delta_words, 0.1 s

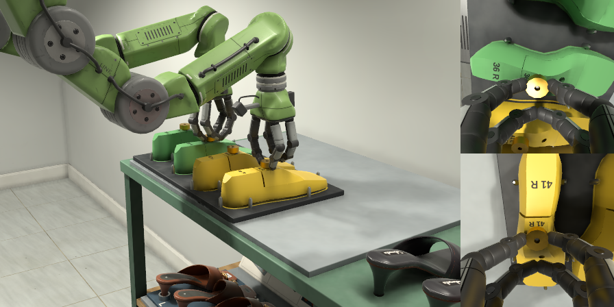R 89 370 1168, 5 100 4, -55 0 84, 19, tips 18 -18 146, 18 18 146, -18 5 142, -18 -5 142. L -38 369 1348, 4 100 -5, 74 0 67, 19, tips 18 17 146, 18 -18 146, -18 -4 141, -18 6 141. Base. Camera 474, 0 29 96, 100 0 0

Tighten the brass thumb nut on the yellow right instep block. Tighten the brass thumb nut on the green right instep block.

R right 2 near 7 cw 26 close 14t501524488i500466482m500480488r500520488 L left 7 near 5 cw 25 close 15t500475488i500535482m500520489r500480489 B500500500
